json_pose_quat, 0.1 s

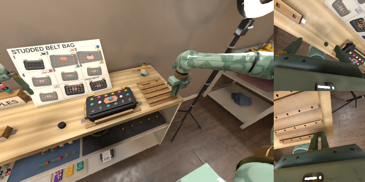R 475 -384 871, 0 0 -100, -1 -100 0, 11. L 563 308 1021, 0 0 -100, 35 -94 0, 110. Base. Camera 183 -30 1281, 67 -27 -70, -37 -93 0
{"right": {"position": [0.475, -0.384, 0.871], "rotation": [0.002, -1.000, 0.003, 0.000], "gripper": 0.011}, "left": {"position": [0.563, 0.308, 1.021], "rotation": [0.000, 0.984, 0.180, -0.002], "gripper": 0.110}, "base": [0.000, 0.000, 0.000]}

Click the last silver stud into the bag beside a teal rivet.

{"right": {"rotation": [0.003, -1.000, 0.003, -0.001], "gripper": 0.007}, "left": {"position": [0.563, 0.309, 1.021]}}
